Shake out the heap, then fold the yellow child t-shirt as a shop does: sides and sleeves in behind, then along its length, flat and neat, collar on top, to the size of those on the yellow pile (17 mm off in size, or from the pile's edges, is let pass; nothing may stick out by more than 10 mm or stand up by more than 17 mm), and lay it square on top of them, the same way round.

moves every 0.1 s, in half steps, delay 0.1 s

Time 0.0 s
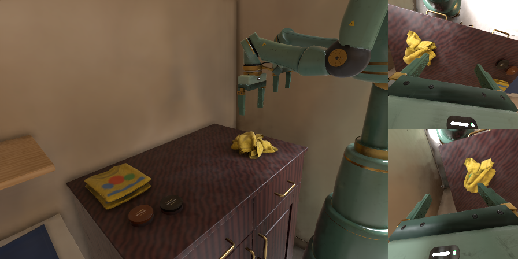C521 R598556509500600500428500431110e662511476 L548561447500600500428500431110e589515387

hold
R502500500
R504500502 B500501500
R506500504 B500503500
R506498506 B500505500
R506498506 B500506500
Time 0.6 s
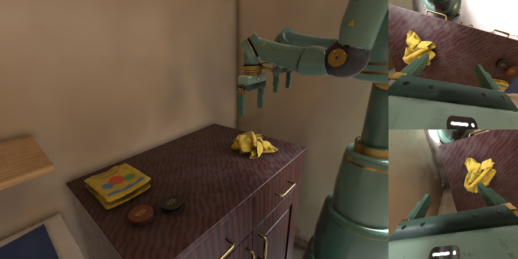C521 R598556509500600500428500431110e662511476 L548561447500600500428500431110e588515386

R508500508 B500507500
R514500512 B500508500
R516500514 B500510500
R516498516 B500511500
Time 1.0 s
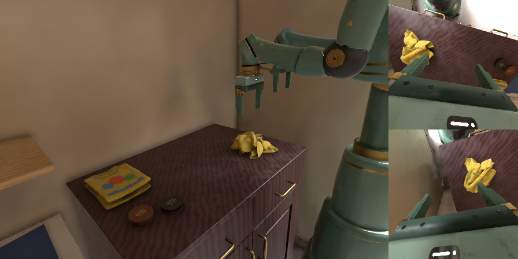C521 R598556509500600500428500431110e661511474 L546561444500600500428500431110e586515384

R516498516 B500512500
R518500518 B500513500
R520500520 B500515500
R523500521 B500515500
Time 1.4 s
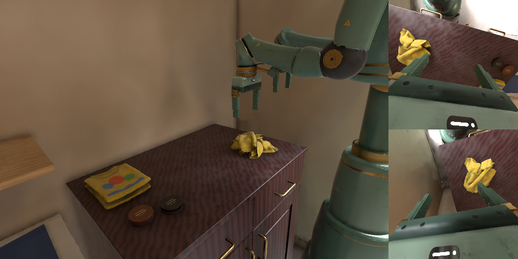C521 R598556509500600500428500431110e660512472 L542561441500600500428500431110e583515381

R525498521 B500516500
R525500521 B500516500
R525500521 B500517499
R525500521 B500517499
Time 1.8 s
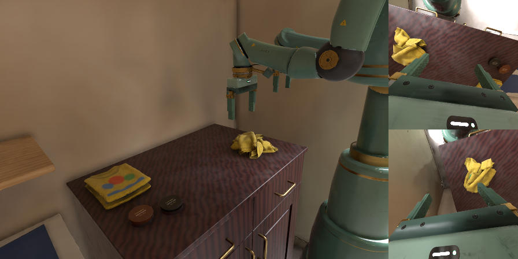C521 R598556509500600500428500431110e658512469 L537561436500600500428500431110e578515376

R525498523 B500518500
R525498523 B500517500
R527500523 B500517500
R527500523 B500517500
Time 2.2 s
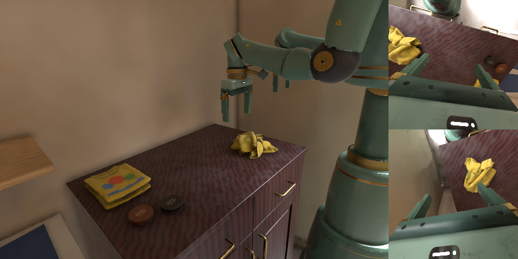C521 R598556509500600500428500431110e656512466 L532561431500600500428500431110e573515371

R527500523 L502498500 B500517500
R525500523e518498518 B500517500
R523500521 B500516500
R523498521 B500516500
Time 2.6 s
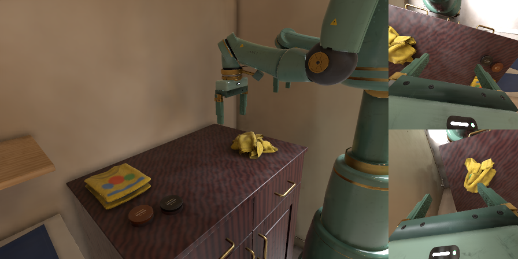C521 R598556509500600500428500431110e655512464 L527561426500600500428500431110e568515366

R520498520 B500515500
R520500518 B500514500
R518500516 B500513500
R518500516 B500511500
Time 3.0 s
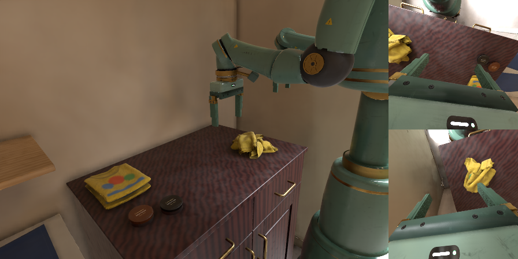C521 R598556509500600500428500431110e653512462 L522561422500600500428500431110e563515362

R516500516 B500510500
R514500514 B500509500
R512498510 B500508500
R510498508 B500507500
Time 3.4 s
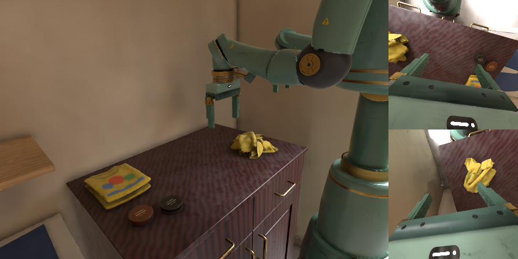C521 R598556509500600500428500431110e651512460 L519561419500600500428500431110e560515359

R508500506 B500506500
R506500504
B500502500
hold
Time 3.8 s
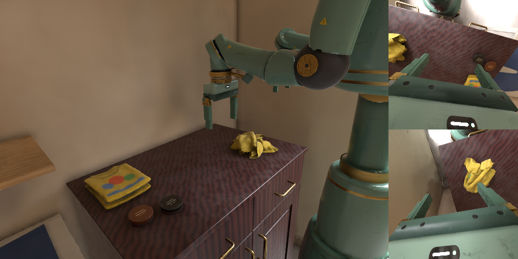C521 R598556509500600500428500431110e651511460 L518561417500600500428500431110e558515357

R502500502
hold
hold
hold
R500504500e498506498 L500504500
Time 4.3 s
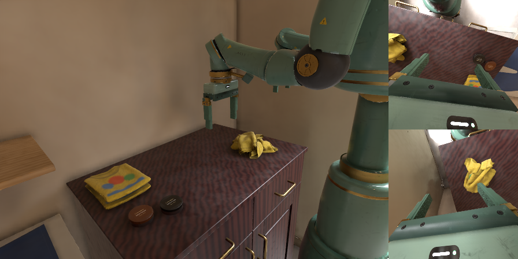C521 R598556509500600500428500431110e651511459 L518561417500600500428500431110e558515357

R500518500e494520494 L500518500e500518500
R500534498e490536490 L500534500e500534500
R500548498e490546488 L500548498e498542498
R500554500e492546490 L500554498e498544496
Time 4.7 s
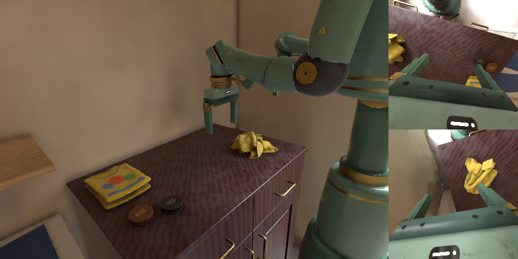C521 R598561509500600500428500431110e650515458 L518566418500600500428500431110e558518357

R500550500e492544492 L500550500e498542498
R502542500e492544490 L500542500e500542500
R502540498e490544490 L500540500e500542500
R500540500e488544490 L502540500e500542500
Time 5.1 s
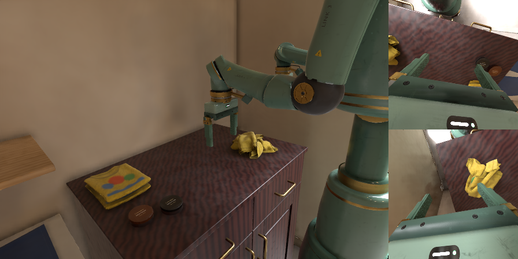C521 R598572509499600500428500431110e648525457 L518577417500600500428500431110e558527357

R500540500e486544488 L500540500e500542500
R500538500e482544484 L500538500e500542500
R500530500e476544481 L500530500e504542504
R500516498e472528481 Le504530504
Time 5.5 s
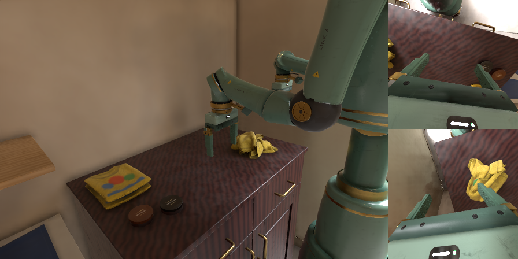C521 R598580509500600500428500431110e645534454 L518585418500600500428500431110e558536357

Re482510486 L500504498
hold
R500500500
L502500500
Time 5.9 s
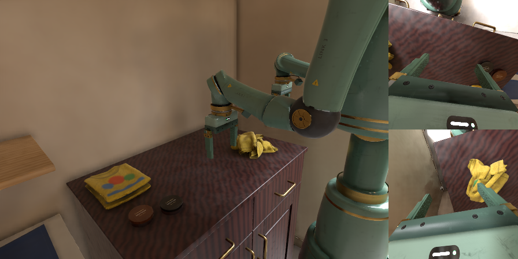C521 R598581509500600500428500431110e641537451 L518586417500600500428500431110e558540357

hold
R500498500 L500498500
Re492512496 Le504514506
Re484522494 L500498500e508526512
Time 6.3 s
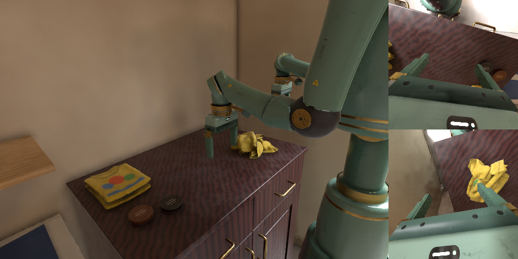C521 R598581509500600500428500431110e641537451 L518586417500600500428500431110e558540357

Re480530492 Le512534516
Re476530493 Le514534518
Re474530493 Le515534522
Re474526493 L500500500e515532522
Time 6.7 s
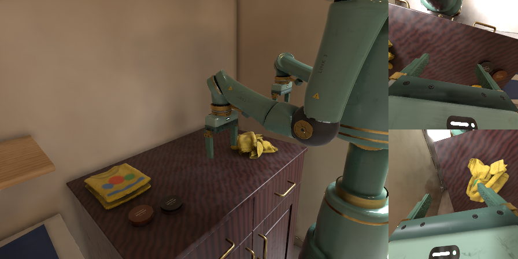C521 R598581509499600500428500431110e637543450 L518586417500600501428500431110e560546360

R500500500e478522495 Le512526520
R500502500e486514496 L500502500
hold
hold
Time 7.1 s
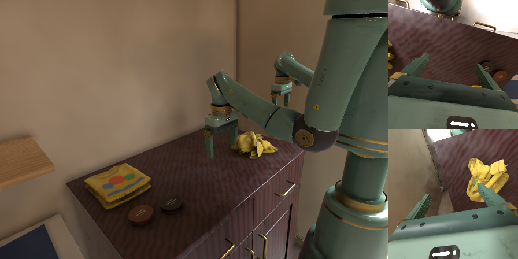C521 R598581509499600500428500431110e633547449 L518586418500600500428500431110e563551364

hold
Le484500486
L500498500e455500467
Le431496452
Le417488446
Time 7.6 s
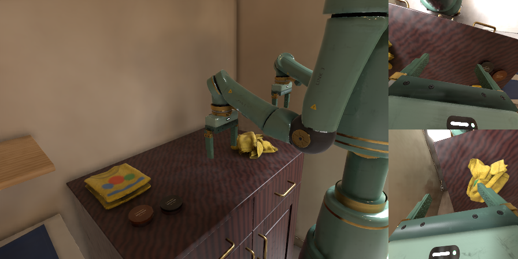C521 R598581509500600500428500431110e633547449 L518586418500600500428500431110e559551361

Le411478448
L502500500e409470454
Le407462460
Le409456468
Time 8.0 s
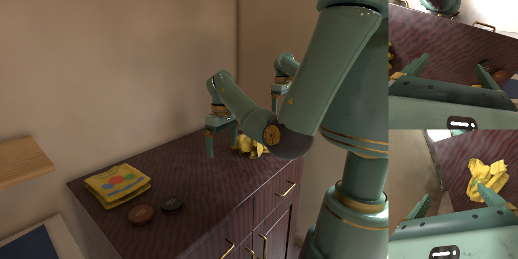C521 R598581509500600500428500431110e633547449 L518586418499600500428499431110e541547350

Le413450476
Le420446482
L502500502502502498460e428444492
L519502524502512498460e456466519
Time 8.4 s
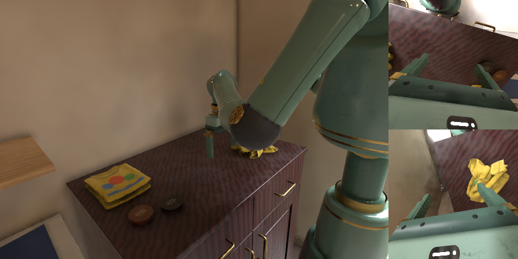C521 R598581509500600500428500431110e633548449 L518586418499600500428499431110e524537345

L537506551500524498460
L550508571500532498472
L552508577500534500500
L552508577500536500500
